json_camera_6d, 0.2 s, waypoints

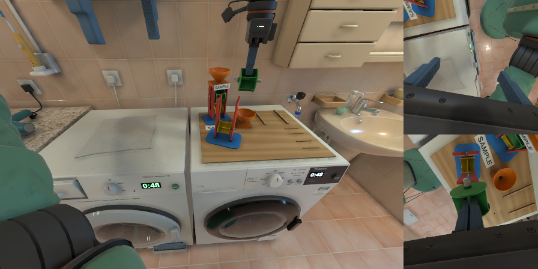R 148 -200 420, 1 78 62, 19 -61 77, 1. L -113 -160 210, 0 79 61, -35 58 -74, 110. Head 21 37. Camera 1243, 0 -79 -61
{"right": {"position": [0.148, -0.200, 0.420], "rotation": [-0.982, -0.111, 0.151, 0.188, -0.610, 0.770], "gripper": 0.001}, "left": {"position": [-0.113, -0.160, 0.210], "rotation": [0.938, 0.211, -0.274, -0.346, 0.577, -0.740], "gripper": 0.110}, "head": [0.365, 0.654]}

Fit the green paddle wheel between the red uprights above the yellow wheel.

{"right": {"position": [0.110, -0.194, 0.436], "rotation": [-0.952, -0.181, 0.249, 0.307, -0.586, 0.750], "gripper": 0.000}, "left": {"position": [-0.113, -0.160, 0.210], "rotation": [0.938, 0.211, -0.274, -0.346, 0.577, -0.740], "gripper": 0.110}, "head": [0.365, 0.654]}
